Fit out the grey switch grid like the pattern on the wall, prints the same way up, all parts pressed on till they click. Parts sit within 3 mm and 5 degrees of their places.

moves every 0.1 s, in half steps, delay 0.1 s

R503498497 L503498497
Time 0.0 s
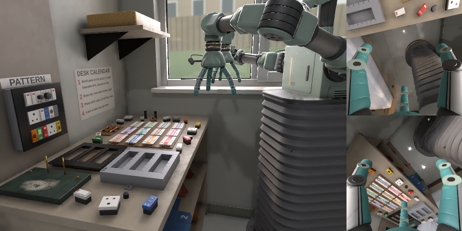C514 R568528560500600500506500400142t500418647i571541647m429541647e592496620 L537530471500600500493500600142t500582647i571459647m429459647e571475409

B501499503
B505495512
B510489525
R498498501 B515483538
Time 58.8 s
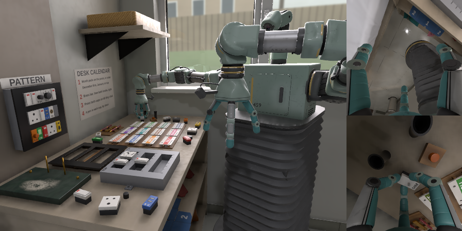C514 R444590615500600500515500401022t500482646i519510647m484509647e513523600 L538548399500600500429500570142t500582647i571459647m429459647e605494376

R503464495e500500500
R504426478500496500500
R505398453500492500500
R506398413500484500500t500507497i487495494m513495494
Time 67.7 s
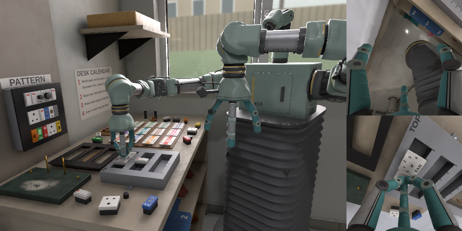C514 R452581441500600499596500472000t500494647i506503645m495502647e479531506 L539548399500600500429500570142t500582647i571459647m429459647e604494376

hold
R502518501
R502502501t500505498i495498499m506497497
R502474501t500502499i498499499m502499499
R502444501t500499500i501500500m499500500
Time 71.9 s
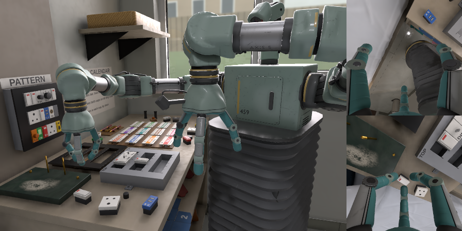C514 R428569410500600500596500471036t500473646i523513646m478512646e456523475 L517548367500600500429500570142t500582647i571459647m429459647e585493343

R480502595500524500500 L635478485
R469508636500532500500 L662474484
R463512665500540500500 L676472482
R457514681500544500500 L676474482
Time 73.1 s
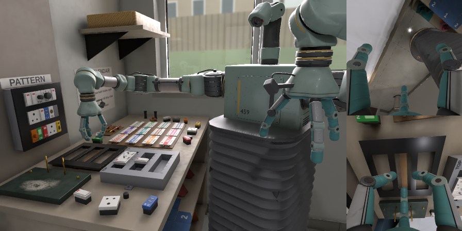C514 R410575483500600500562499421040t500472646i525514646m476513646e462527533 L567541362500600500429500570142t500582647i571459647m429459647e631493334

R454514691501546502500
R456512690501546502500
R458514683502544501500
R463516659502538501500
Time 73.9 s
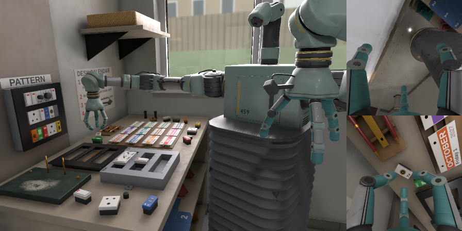C514 R398582532501600500525500403040t500472646i525514646m476513646e467527543 L567541362500600500429500570142t500582647i571459647m429459647e631493334

hold
hold
R502498501
hold
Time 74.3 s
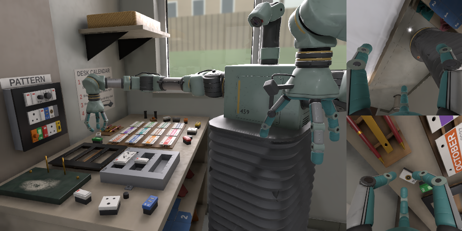C514 R397584534500600500524500403040t500472646i525514646m476513646e467528543 L567541362500600500429500570142t500582647i571459647m429459647e631493334

hold
hold
hold
L504496501
L506496500
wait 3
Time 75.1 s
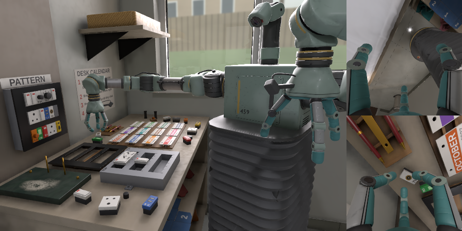C514 R397584533500600500524500403040t500472646i525514646m476513646e467528543 L567541362500600500429500570142t500582647i571459647m429459647e631493334

hold
R505504496
R507512494500498500500
R507522494
R505526496
R504524499
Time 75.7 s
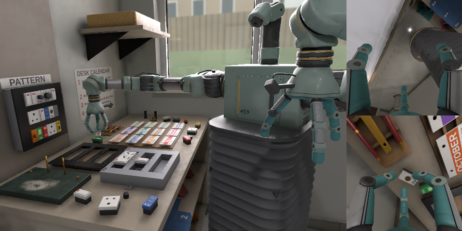C514 R398586533500600500524500403040t500472646i525514646m476513646e467529544 L567541362500600500429500570142t500582647i571459647m429459647e631493334

R502518499
R502510499
hold
hold
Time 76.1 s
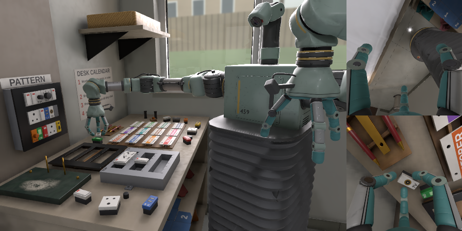C514 R397590533500600500525500403040t500472646i525514646m476513646e467529543 L567541362500600500429500570142t500582647i571459647m429459647e631493334

Rt500504500i497498500m503499500
Ri496498500m504498500
Rt500504500
Rt500504500i496498500m504498500
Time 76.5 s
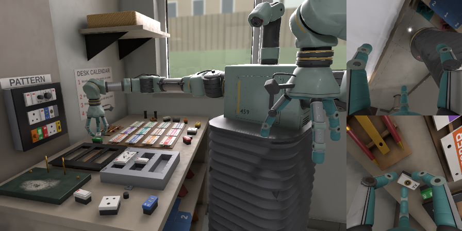C514 R397590533500600500524500403034t500476646i522512646m478512646e467529543 L567541362500600500429500570142t500582647i571459647m429459647e631493334

Rt500504500i496498500m504498500
Rt500504500i496498500m504498500
Rt500504500i496498500m504498500
Rt500501500i499500500m501500500
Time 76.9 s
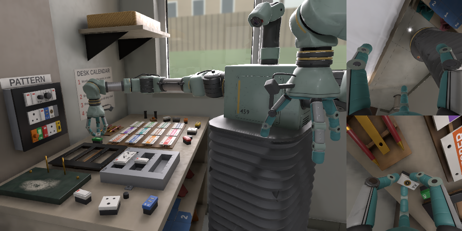C514 R397590533500600500525500403026t500480647i519511647m482511647e467529543 L567541362500600500429500570142t500582647i571459647m429459647e631493334

Rt500503498i495497497m505497497
Rt500506497i491495495m509495495
Rt500508496i489494494m511494494
hold
Ri490495496
Rm510495496
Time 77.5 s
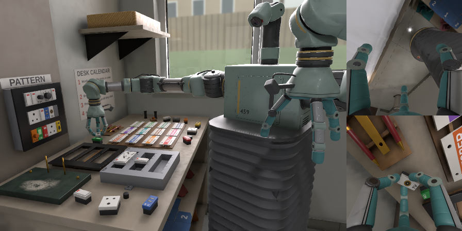C514 R397590533500600500524500403023t500481646i518510646m483509646e467529543 L567541362500600500429500570142t500582647i571459647m429459647e631493334

hold
hold
R504482501
R506464498
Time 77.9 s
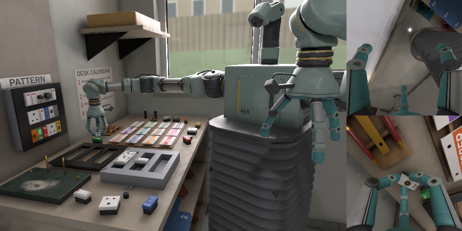C514 R397590533500600500525500403023t500481646i518510646m483510646e467529543 L567541362500600500429500570142t500582647i571459647m429459647e631493334

R516430485500494500500
R532406466500488500500
R558408435500476500500
R581428407500468500500
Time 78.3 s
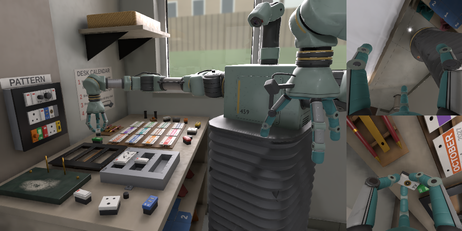C514 R400580530500600500528500404023t500481646i518510646m483510646e469526546 L567541362500600500429500570142t500582647i571459647m429459647e631493334

R604458384500458500500
R616478370500454500500
R624492362500450500500
R627496359499448498500
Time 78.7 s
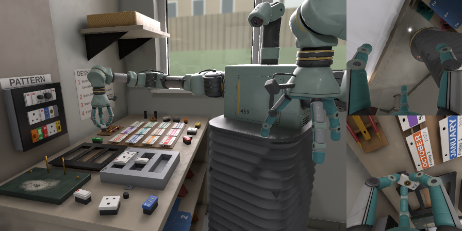C514 R414573513499600500547501412023t500481645i518510646m483510646e473525552 L567541362500600500429500570142t500582647i571459647m429459647e631493334

R629498356499448498500
R631498355499448498500
R629498356499448498500
R629498356499448498500t500506498i489495495m511495495
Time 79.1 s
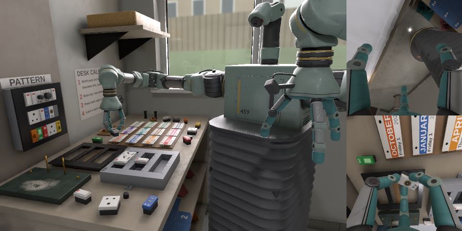C514 R433573491499600501570501428023t500481645i518510646m483510646e470526548 L567541362500600500429500570142t500582647i571459647m429459647e631493334

R627498357499448498500e448512415 Le498502499
R627498359499448498500e444512400
R624498362499450498500
R618498370499452498500
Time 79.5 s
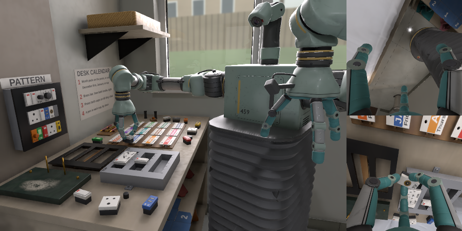C514 R452574468500600501587501450023t500481646i518510646m483510646e462528534 L567541362500600500429500570142t500582647i571459647m429459647e631493334

R599506390498460499500
R577514415498468501500
R551522446498480501500
R529526471500488500500
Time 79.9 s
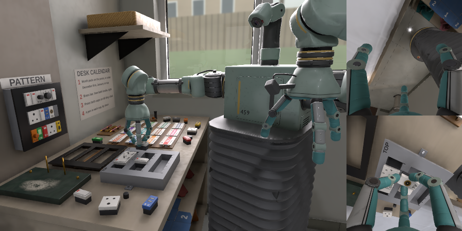C514 R467575451500600500595501469023t500481646i518510646m483510646e457530518 L567541361500600500429500570142t500582647i571459647m429459647e631493334

hold
hold
R502502499
hold
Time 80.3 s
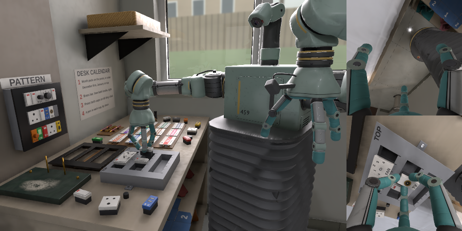C514 R470578449500600500596500473023t500481646i518510646m483510646e456532516 L567541362500600500429500570142t500582647i571459647m429459647e631493334

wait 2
R501498504
R501500504500498500500
R500502506
R500502506
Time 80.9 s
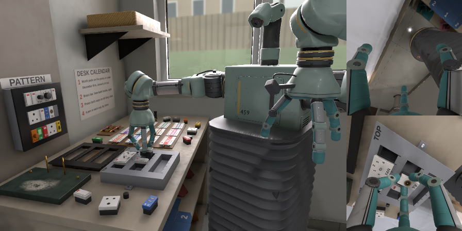C514 R469578449500600500596500473023t500481646i518510646m483510646e456532517 L567541362500600500429500570142t500582647i571459647m429459647e631493334

R499506504
R501510504
R501514502
R502514501
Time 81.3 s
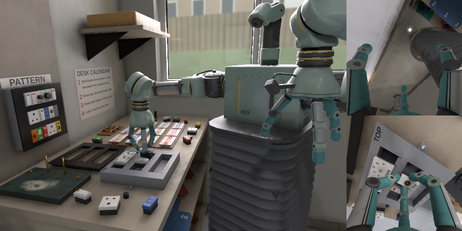C514 R469580450500600500596500474023t500481646i518510646m483510646e457533517 L567541362500600500429500570142t500582647i571459647m429459647e631493334

R502510501
hold
Ri489496495m512496495
hold
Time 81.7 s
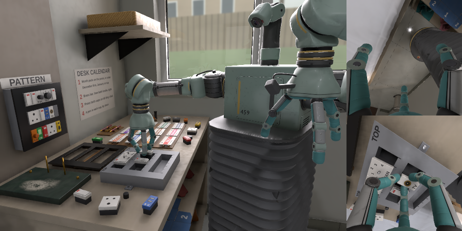C514 R469582450500600500596500474023t500481646i517510646m483510646e457534518 L567541362500600500429500570142t500582647i571459647m429459647e631493334

hold
Rt500503499i494498498m506498498
Rt500499500i500499500m500499500
Rt500498500i501501500m499501500
Rt500497500i502501500m498502500
Ri502502500m498502500
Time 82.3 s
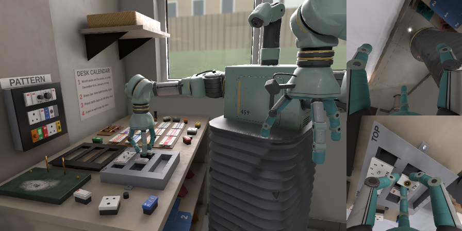C514 R469582450500600500596500474027t500479646i519510646m481510646e457534518 L567541362500600500429500570142t500582647i571459647m429459647e631493334

hold
Rt500499500
Rt500498500
R502492499i501501500m499501500
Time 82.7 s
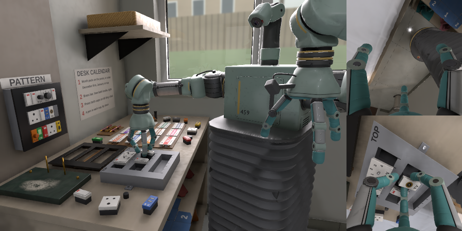C514 R469582450500600500596500474031t500477646i520512646m479511646e457534518 L567541362500600500429500570142t500582647i571459647m429459647e631493334

R502482499
R502474499t500504500i497498500m504498500
R500472500m504498500
R504476499m504498500
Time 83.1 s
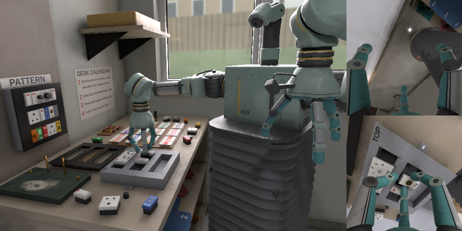C514 R469579450500600500596500474027t500479646i519511646m481511646e456532517 L567541362500600500429500570142t500582647i571459647m429459647e631493334

R510484499t500504500i496498500m504498500
R516490497t500504500m504498500
R519494494t500504500i496498500m504498500
R517496495t500504500i496498500m504498500
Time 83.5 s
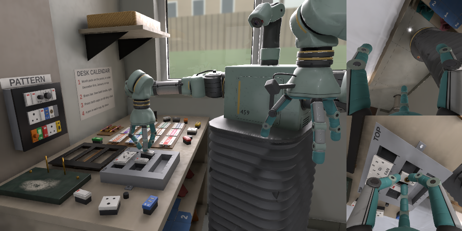C514 R471577449500600500596500474018t500484646i515509646m485508646e456532516 L567541362500600500429500570142t500582647i571459647m429459647e631493334

R512498497t500504500i496498500m504498500
Rt500504500i496498500m504498500
Rt500504500i496497500m504497500
Rt500504500i496497500m504497500
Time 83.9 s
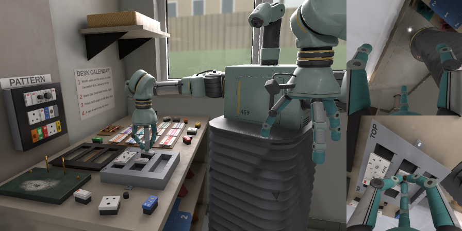C514 R472577449500600500596500474008t500488646i511506646m490506647e456532515 L567541362500600500429500570142t500582647i571459647m429459647e631493334

Rt500504500i496497500m504497500
Rt500504500i496498500m505498500
Rt500504500i496498500m505498500
Rt500501500i498499499m502499499
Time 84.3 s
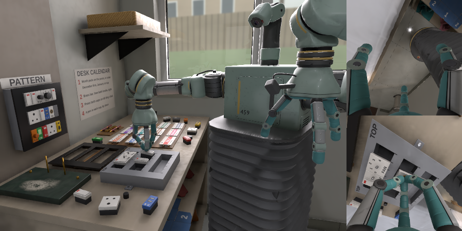C514 R472577449500600500596500474000t500492647i507504648m493504648e456532515 L567541362500600500429500570142t500582647i571459647m429459647e631493334

Rt500504498i494497497m506496496
Rt500505498i494496497m507496496
R502504501
R502514501
R502526501t500504498
R502532501i494497497
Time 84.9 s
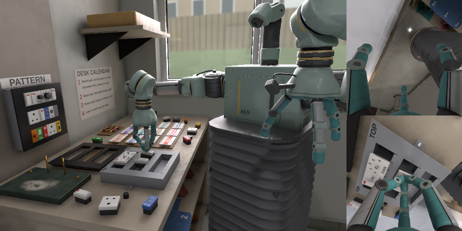C514 R472578449500600500596500474000t500493647i507504647m494504647e456533516 L567541362500600500429500570142t500582647i571459647m429459647e631493334

R502540501t500519488i476487482m524486482
R501542502t500532475i462479461m538478460
R501542504t500538465i457476445m544475444
R501538504t500537466i458476446
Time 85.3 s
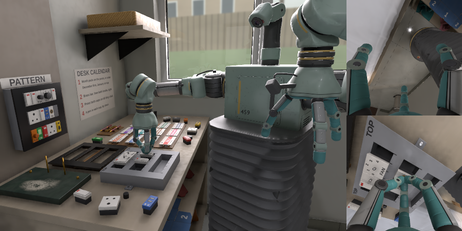C514 R472582448499600500596501474000t500494646i505503646m495503646e456535516 L568541362500600500429500570142t500582647i571459647m429459647e631493334

Rt500537467i458476447m542476446
hold
Rm542476447
hold
hold
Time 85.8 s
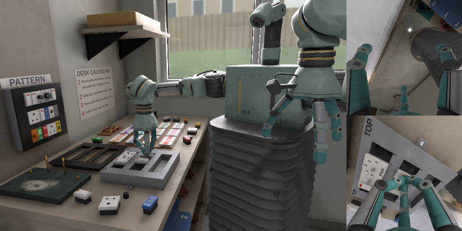C514 R472582448499600499596501474000t500495645i505503645m495503645e456535516 L568541361500600500429500570142t500582647i571459647m429459647e631493334

R502516506
R502500506t500536468i459476449m542476448
R498474509t500525480i468482467m532481466
R491450513t500499496i494497492m506497492
R475446528t500480501i516510500m483509500
R453456547t500479502i519511502m481511502
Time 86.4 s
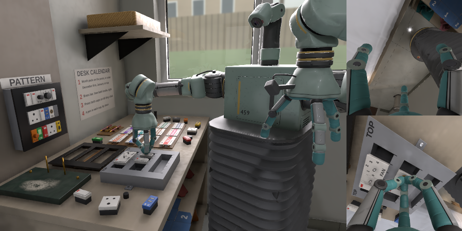C514 R471579449500600500596500474000t500492644i506503644m494503644e456532517 L567541361500600500429500570142t500582647i571459647m429459647e631493334

R426478574
R398490594i509505502
R378496611500502500500
R368498620m499501500
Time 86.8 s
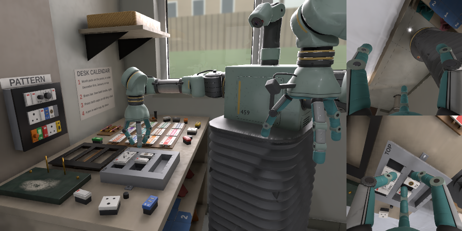C514 R460575460500600500596500474038t500473647i523513647m477513647e461529531 L567541362500600500429500570142t500582647i571459647m429459647e631493334

R368496624
R368496624501502502500
R368496624501502502500
R366498625
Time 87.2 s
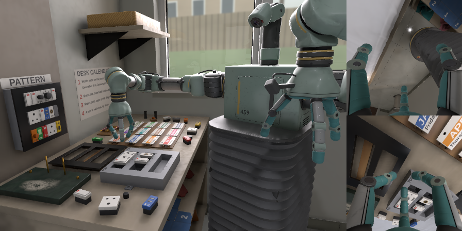C514 R439575478501600500596499473039t500472647i524514647m476513647e467527543 L567541362500600500429500570142t500582647i571459647m429459647e631493334

R366498625501502502500
R368498624
R371500621501502502500
R379506613
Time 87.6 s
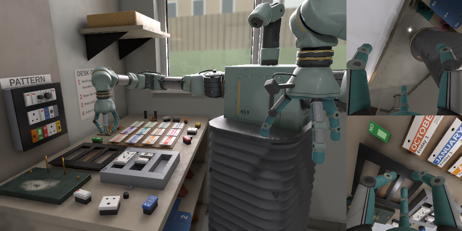C514 R417575497501600500596499471039t500472647i524514647m476513647e468526545 L567541362500600500429500570142t500582647i571459647m429459647e631493334

R398526594501502502500
R423542572
R451548546
R474540524
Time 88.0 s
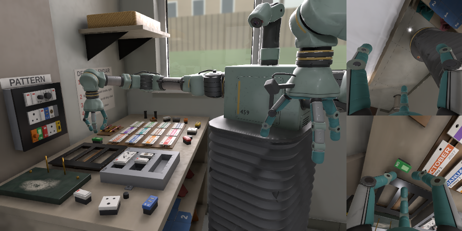C514 R402579512501600499595499470039t500472647i524514647m476513647e465528540 L567541362500600500429500570142t500582647i571459647m429459647e631493334

R490524509
hold
hold
hold
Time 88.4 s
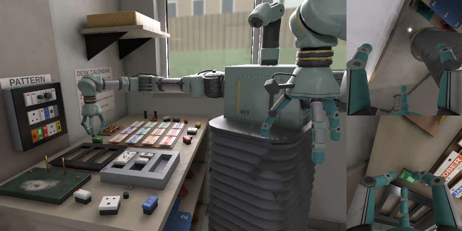C514 R399584514500600500596500470039t500472647i524514647m476513647e465529540 L567541362500600500429500570142t500582647i571459647m429459647e631493334

hold
R504504499
R506512498
R506522498
R504528499
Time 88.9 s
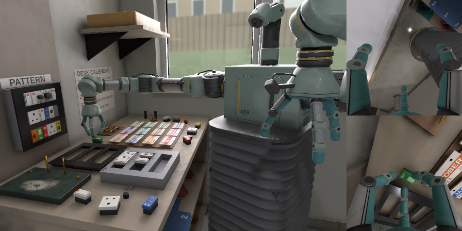C514 R399585514500600500595500470039t500472647i524514647m476513647e465529540 L567541362500600500429500570142t500582647i571459647m429459647e631493334

R502526499
R502520499
hold
hold
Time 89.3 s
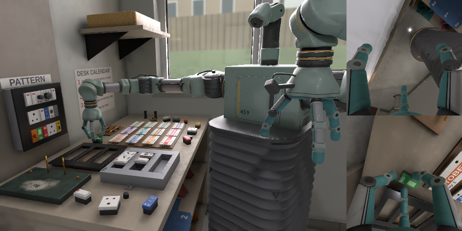C514 R399590514500600500595500470039t500472647i524514647m476513647e465530540 L567541362500600500429500570142t500582647i571459647m429459647e631493334

hold
Rt500505500i496498500m504498500
Ri495497500m505497500
Rt500505500m505497500
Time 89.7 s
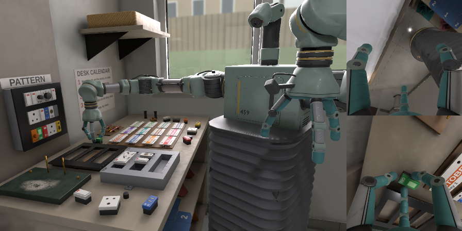C514 R399590514500600500596500470033t500476647i521512647m479512647e465530540 L567541362500600500429500570142t500582647i571459647m429459647e631493334

Rt500505500i495497500m505497500
Rt500505500i495497500m505497500
Rt500505500i499500500m501500500
Rt500501500i497499499m503499499
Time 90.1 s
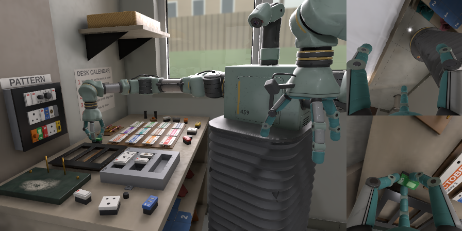C514 R399590514500600500596500470025t500481647i519510648m481510648e465530540 L567541362500600500429500570142t500582647i571459647m429459647e631493334

Rt500504498i493496497m507496497
Rt500507496i488493494m512493494
Rt500509496i487493493m514493493
Ri487494494
hold
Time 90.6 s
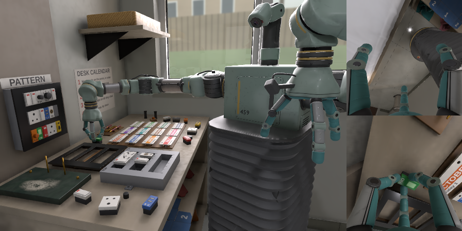C514 R399590514500600500596500470022t500482646i517509646m483509647e465530540 L567541362500600500429500570142t500582647i571459647m429459647e631493334

hold
R504482501
R506464498500496500500
R517426487500484500500
R535396469500468500500
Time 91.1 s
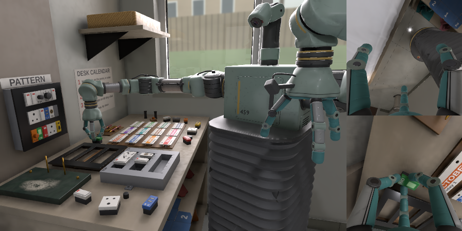C514 R400588514500600500596500471022t500482646i517509647m483509647e465529540 L567541362500600500429500570142t500582647i571459647m429459647e631493334

R562388440500438500500
R587402414500412500500
R610436393500388500500
R625466378500374500500e506488505
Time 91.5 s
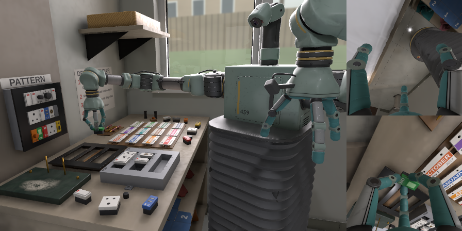C514 R408572504500600500600500503022t500482646i517509647m483509647e467525543 L567541362500600500429500570142t500582647i571459647m429459647e631493334

R633486371500366500500e498492494
R637494368500362500500e487492479
R638498366499360498500
R638498366499360498500
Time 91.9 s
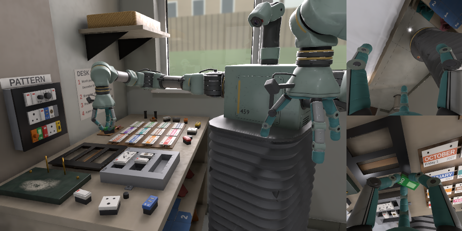C514 R430570482499600500568501574022t500482646i517509647m483509647e466524542 L567541362500600500429500570142t500582647i571459647m429459647e631493334

R638498366499360498500
R636498366499360498500
R638498368499360498500
R637498368499360498500
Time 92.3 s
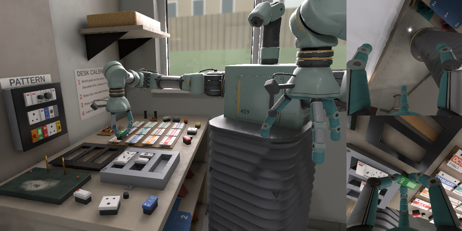C514 R448570464499600500509500600022t500482646i517509647m483509647e460524530 L567541362500600500429500570142t500582647i571459647m429459647e631493334

R637498368500362500500
R635498369500362500500
R631500372500366500500i487495494m514495494
R625504380499374498500
